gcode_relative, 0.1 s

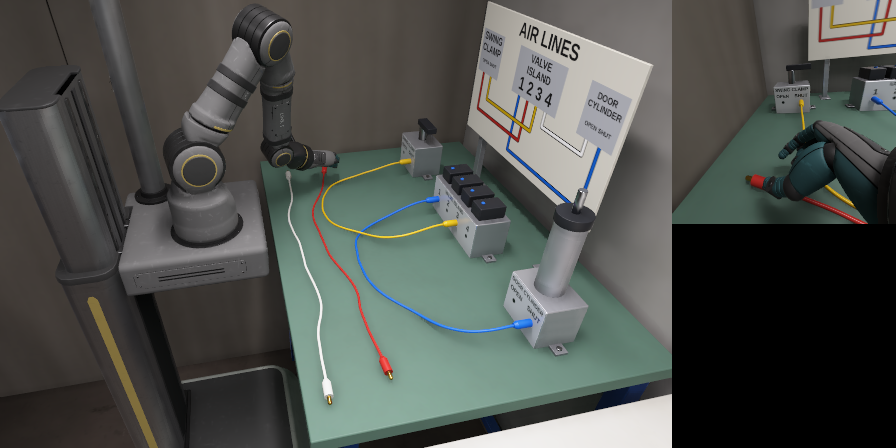R 372 291 43, 19 74 -65, 97 -25 0, 18, tips 13 18 104, 13 60 105, 6 36 62. Base. Camera 154 -848 655, 17 80 -58, 98 -21 0

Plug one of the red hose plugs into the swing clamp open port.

G91 G1 X-0.7 Y0.0 Z-0.7 A0.2 B-0.1 C-0.1 S17.6
